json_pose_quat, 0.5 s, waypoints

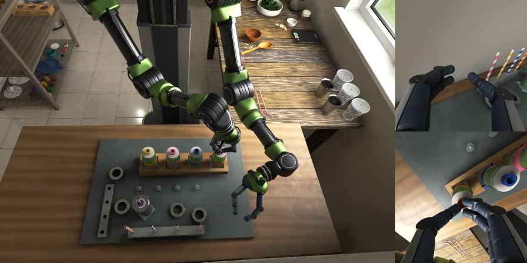R 514 236 1029, 0 0 -100, -42 -91 0, 1, tips 0 -8 144, 12 10 146, -12 9 145. L 753 283 1022, 85 -49 -21, -50 -87 0, 24, tips 0 21 146, 12 -20 147, -12 -20 147. Base. Camera 890 77 1808, -50 7 -86, 4 100 6
{"right": {"position": [0.514, 0.236, 1.029], "rotation": [0.001, -0.976, 0.216, 0.003], "gripper": 0.001, "thumb": [0.000, -0.008, 0.144], "index": [0.012, 0.010, 0.146], "middle": [-0.012, 0.009, 0.145]}, "left": {"position": [0.753, 0.283, 1.022], "rotation": [0.162, 0.753, -0.200, 0.606], "gripper": 0.024, "thumb": [0.000, 0.021, 0.146], "index": [0.012, -0.020, 0.147], "middle": [-0.012, -0.020, 0.147]}, "base": [0.000, 0.000, 0.000]}

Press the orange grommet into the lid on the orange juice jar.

{"right": {"position": [0.514, 0.235, 1.012], "rotation": [0.003, -0.976, 0.217, 0.001], "gripper": 0.005, "thumb": [0.000, -0.012, 0.146], "index": [0.012, 0.011, 0.147], "middle": [-0.012, 0.011, 0.147]}, "left": {"position": [0.752, 0.282, 1.022]}}
